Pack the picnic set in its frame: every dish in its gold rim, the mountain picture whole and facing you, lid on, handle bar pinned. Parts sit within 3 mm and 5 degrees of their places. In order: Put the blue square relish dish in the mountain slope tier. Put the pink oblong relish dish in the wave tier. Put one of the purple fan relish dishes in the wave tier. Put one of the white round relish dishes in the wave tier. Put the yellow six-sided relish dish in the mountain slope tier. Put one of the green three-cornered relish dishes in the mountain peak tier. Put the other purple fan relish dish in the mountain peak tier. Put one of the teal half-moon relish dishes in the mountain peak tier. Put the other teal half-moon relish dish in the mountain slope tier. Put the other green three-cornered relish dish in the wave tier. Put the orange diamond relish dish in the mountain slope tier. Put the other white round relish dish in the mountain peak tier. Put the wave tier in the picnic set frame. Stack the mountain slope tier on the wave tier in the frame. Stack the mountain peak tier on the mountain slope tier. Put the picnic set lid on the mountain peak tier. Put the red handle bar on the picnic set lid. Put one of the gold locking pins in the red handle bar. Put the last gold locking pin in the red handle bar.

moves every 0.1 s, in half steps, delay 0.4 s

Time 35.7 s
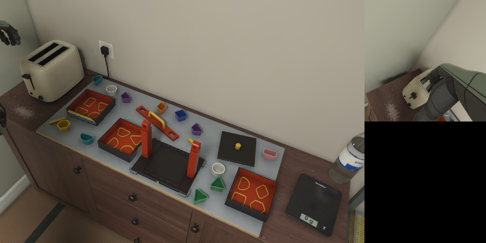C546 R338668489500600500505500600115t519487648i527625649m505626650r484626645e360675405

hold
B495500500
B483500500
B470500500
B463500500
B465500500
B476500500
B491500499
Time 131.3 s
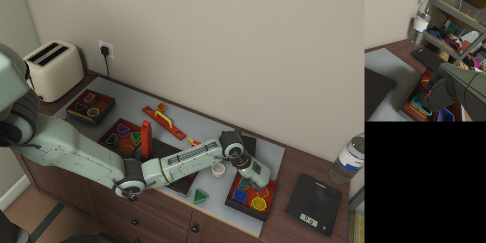C546 R583737402500599515594505467000t519545648i522562650m508554576r487551567e473701377

hold
Rt501500500i500501500
Rt500499500i500501500
Rt500495500i499505500m500500501r500500501
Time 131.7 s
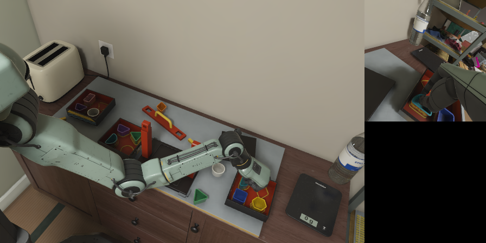C546 R583737402500599515594505467000t519544648i522563650m508554576r487551567e473701377

Rt500493500i499510499m500499506r500498506
Rt500495500i499508499m500499508
Rt500499500i499505500m500500504r500499506
Rm500498505r500499507
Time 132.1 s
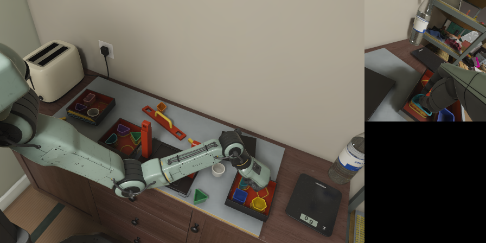C546 R583737402500599515594505467000t519542648i522565650m508554576r487551567e473701377

Rt501502500m500498505r500499506
Rt500502500
Rm500501502
Rm500501502r500500501
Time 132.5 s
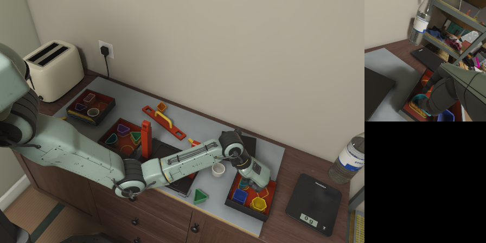C546 R583737402500599515594505467005t519538648i521573650m508552583r487549575e473701377

R499488502t500497500i500503500
R499468502m500501502
R492452498500494500500
R478448494495484502500
R464458491491476500500
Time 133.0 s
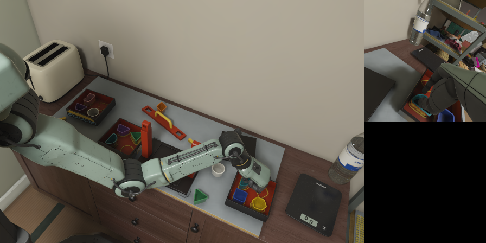C546 R583737402500599515594505467003t519540648i521573650m508551588r487548579e473701377

R454476488490470501500
R448492487488464500500
R448496487489464499500
R446498486489464499500
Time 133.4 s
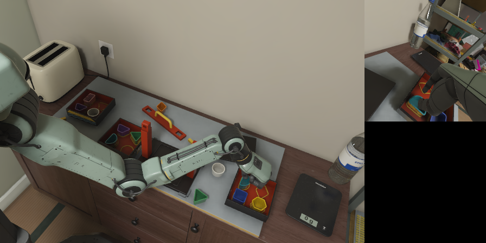C546 R580727401499599513597504475008t519537648i521576650m508552590r487548580e472702376

R447498484489464499500
R446500486488464498500
R446502486489466496500
R444502485490466497500
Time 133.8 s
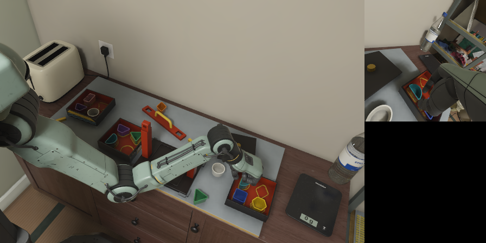C546 R568724398498600504600502500008t519537648i521576650m508552590r487548580e464707373

R444502485490464497500
R446502486491464495500
R446502486492466493500
R444506485492466493500
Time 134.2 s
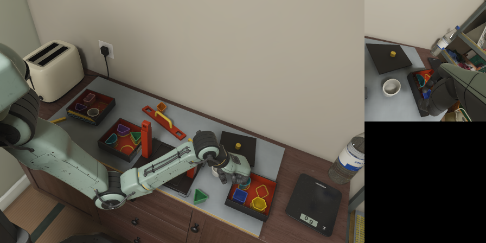C546 R556724394502600495596500527008t519537648i521576650m508552590r487548580e455712369

R446514486492466493500
R457526487494474494500
R474538492497484498500
R489534496498492499500
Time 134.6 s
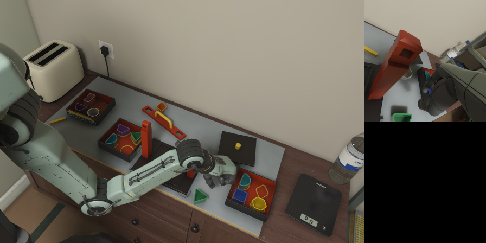C546 R545725391509599489586498552008t519537648i521576650m508552590r487548580e444716366

R498518499
hold
hold
hold
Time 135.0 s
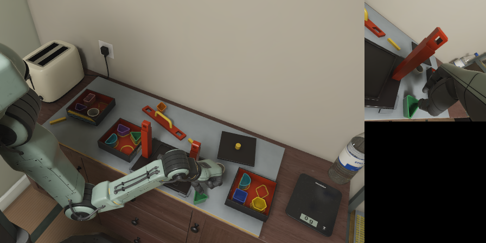C546 R537731388515598487575497566008t519537648i521576650m508552590r487548580e435719363

R499514502t500503500i500497500
R497528501499502502500t500505500i500495500
R497530501i500495500
R500522500t500504500i500495500
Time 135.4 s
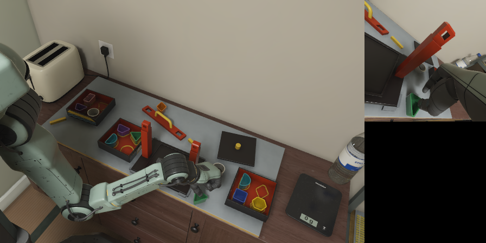C546 R537732388515598487575497566008t519537648i521576650m508552590r487548580e435719363

R500514500t500504500i500495500
R500508500i501495500
Rt500504500i501494500
Rt500504500i501495500
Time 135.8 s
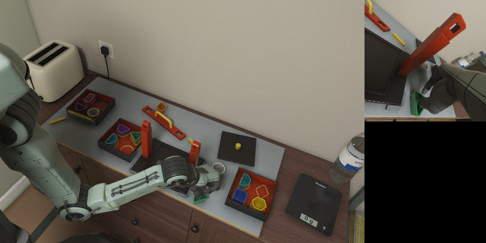C546 R537738388514598487576498565001t519542648i521570650m508552590r487548580e432719363

Rt500504500
Rt500502499i500496498m500500499
R500498500t501507497i501491496m500500497r500500497
R500488500t501512496i502487495m500499496r500500496
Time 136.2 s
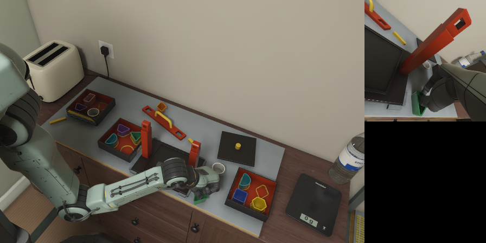C546 R537739388514598487576498565000t519545649i522565651m508552590r487548580e432719363

R500476500m500500496
R499468502500498500500m500500496r500500496
R499466502500496500500t502511496m500500496
R500478500m500500496r500500497
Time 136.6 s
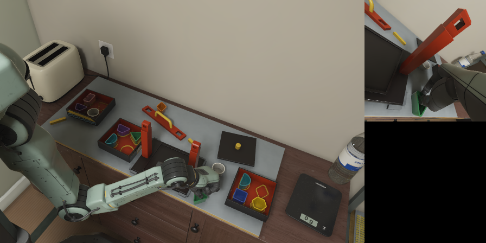C546 R537738388514598487576498565000t519546648i522563650m508552587r487548577e432719363

Rm500500496r500501497
hold
Rm500500496r500501497
hold
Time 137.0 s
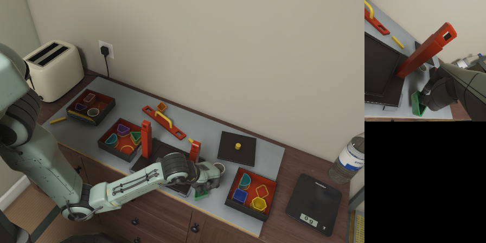C546 R536732389515598487574497567000t519547648i522563650m508552582r487548573e435719364

Rm500501497r500501497
R500502500
Re496490500
Rm500501499r500501499e492482498
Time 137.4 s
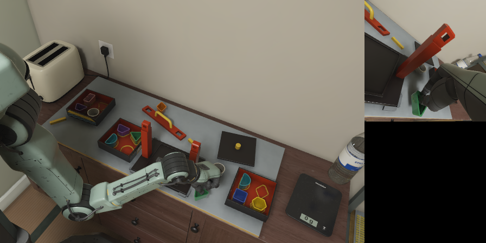C546 R536732388515598487574498567000t519546648i522563650m508552577r487550570e435719364

Re489478499
Re489478499
Re488474498
Re485470498
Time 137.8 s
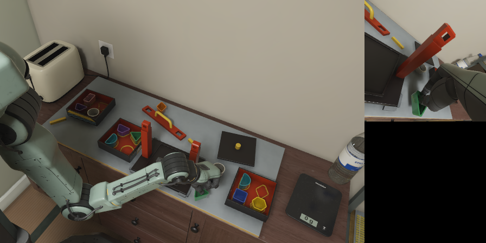C546 R537732388515598487574498567000t519546648i522563650m508554576r487551568e434717363

Re485466498
Re485464498
Re485462498
Re485462498
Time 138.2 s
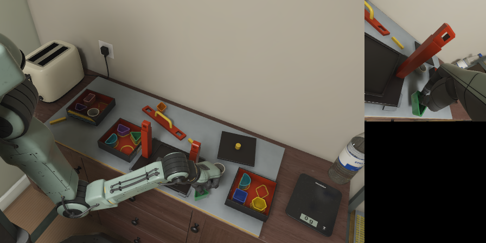C546 R537732388515598487574498567000t519546648i522563650m508554575r487551567e431711363

Re488462498
Re489462499
Re489462499
Re489462499
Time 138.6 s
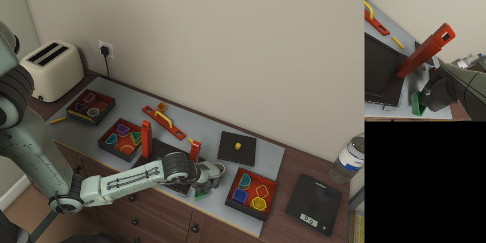C546 R537732388514598487574498567000t519546648i522563650m508554575r487551567e428703363

Re491460500
Re492460498
Re494460499
Re494460499
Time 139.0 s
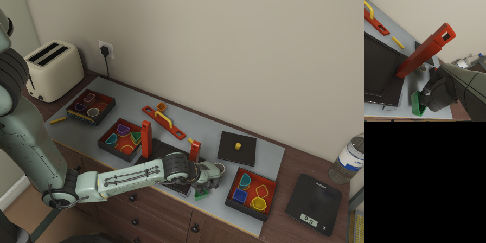C546 R537732388514598487574498567000t519546648i522563650m508554575r487551567e426695363

Re496460500
Re496460500
Re498466499
Re498474499
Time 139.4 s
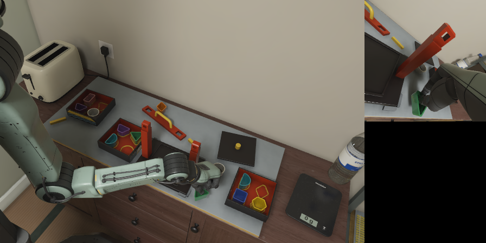C546 R537732388515598487574498567000t519546648i522563650m508554575r487551567e425688362

R499498502e500480500
Re500484500
R500498500
hold
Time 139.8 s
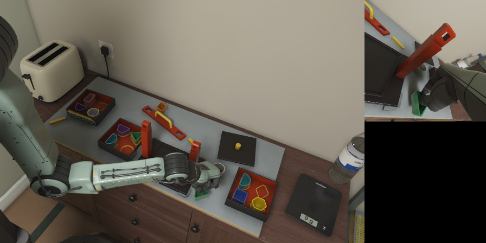C546 R536732388515598487574498567000t519546648i522563650m508554575r487551567e424678362

hold
hold
hold
R499476502500494500500
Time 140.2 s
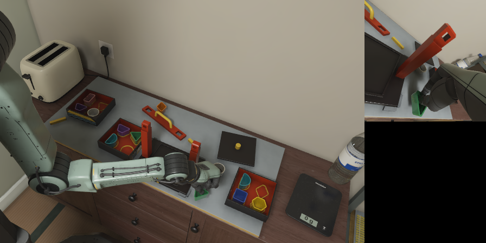C546 R537732389515598487574498567000t519546648i522563650m508554575r487551567e423676362

R497448505500488500500
R496420511500478500500
R493404517501470503500
R490394522501466503500
R486394524500464500500
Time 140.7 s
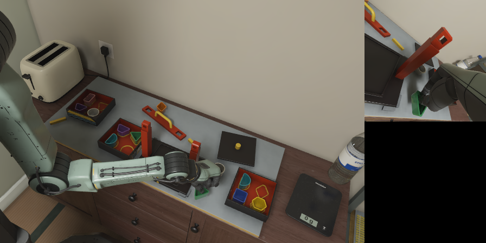C546 R536726389516598488571497570000t519546648i522563650m508554575r487551567e424676362

R482400529499462502500
R477408533501462503500
R471420539501462503500
R464430544501460503500
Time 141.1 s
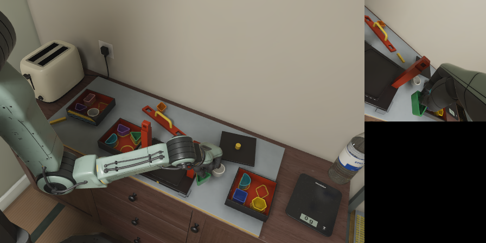C546 R534705394518598492552497585000t519546648i522563650m508554575r487551567e431675363

R457444552499460502500
R452456558499462502500
R443468564501462503500
R437480568502460501500
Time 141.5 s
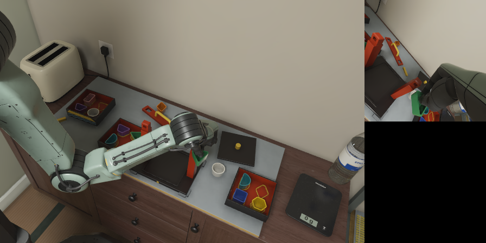C546 R528687402520598497525498597000t519546648i522563650m508554575r487551567e440673364

R432492572502460501500
R428502574501460503500
R423510576501462503500
R422516578501462503500
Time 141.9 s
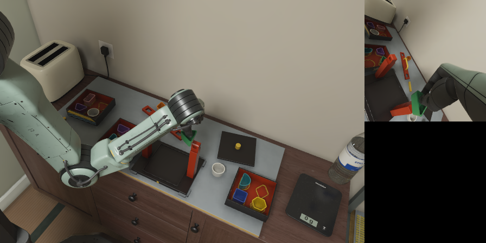C546 R516679416520598502497498600000t519546648i522563650m508554575r487551567e442673368

R420520577501462503500
R422524573502464501500
R423526571502464501500
R420530572501464503500
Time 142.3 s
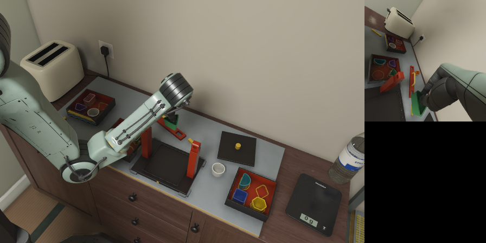C546 R500681432518598508468499595000t519546648i522563650m508554575r487551567e439673372

R420534572501464503500
R420536570503464502500
R421536568503466502500
R422538566502466501500
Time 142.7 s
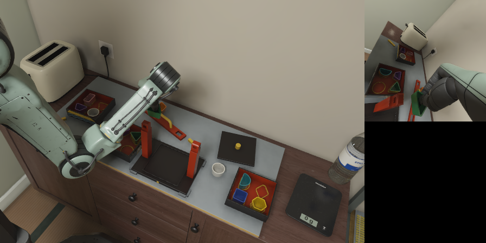C546 R482687448515598512444499583000t519546648i522563650m508554575r487551567e435673376

R420538565502464501500
R420540565502466501500
R422542566501466503500
R422542566501466503500
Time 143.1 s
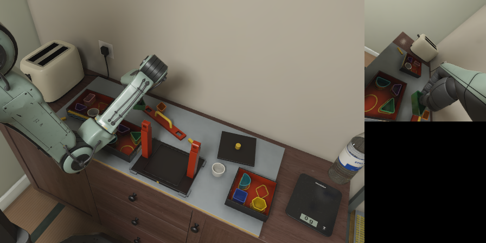C546 R465695463511598515424498565000t519546648i522563650m508554575r487551567e433673381

R421542563502466501500
R422544562502466501500
R422546562502468501500
R422548562502468501500
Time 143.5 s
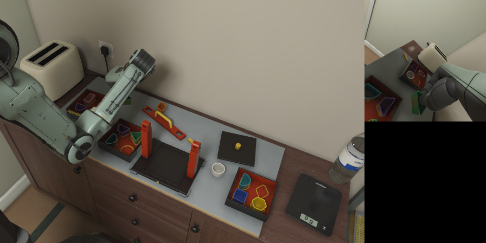C546 R448703477506598517410498543000t519546648i522563650m508554575r487551567e432671389

R425554561502468501500
R432556556502470501500
R452554537502480501500
R473546519502490501500
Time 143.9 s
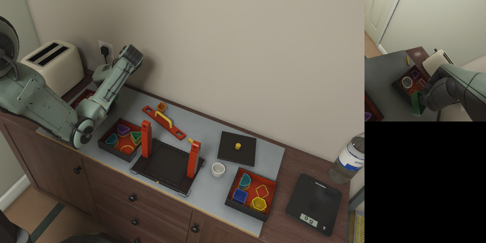C546 R431714491501598518402498519000t519546648i522563650m508554575r487551567e430668400

R490528506
hold
hold
R498516499502500497500
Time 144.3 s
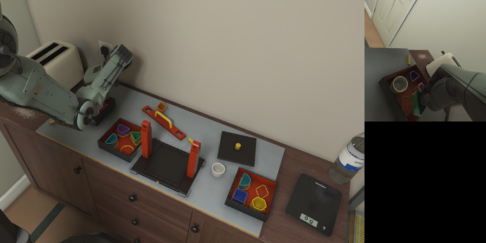C546 R420725500498598518400497503000t519546648i522563650m508554575r487551567e429663410

R497534498503500495500
R497542496502500497500
R501540498
R500530500
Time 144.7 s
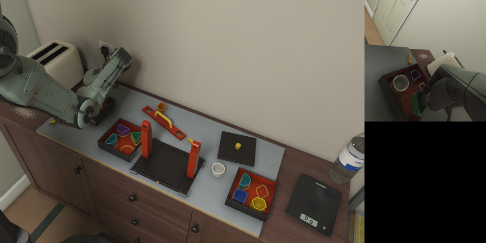C546 R419726500498598519400497503000t519546648i522563650m508554575r487551567e429663410

R500518500
R500508500
hold
hold
